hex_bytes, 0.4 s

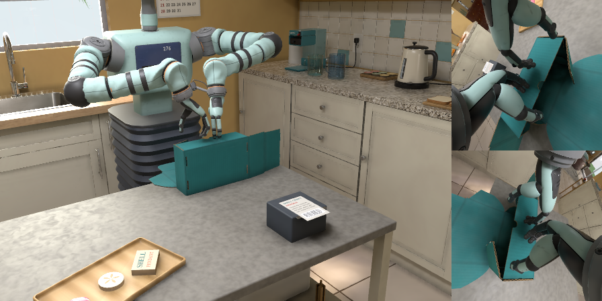R -121 414 1317, -26 97 0, 96 26 3, 53, tips 13 6 105, 17 72 105, 3 72 105. L -49 432 1377, -4 97 22, -13 -22 97, 53, tips 12 -6 105, 18 -72 105, 3 -72 105. Base. Camera 605, -1 34 94, 100 3 0

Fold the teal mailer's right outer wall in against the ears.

7E68058058008008005868008008008008008008008008008008008008008008003AC8008008007F380A80880F7F5807800800800
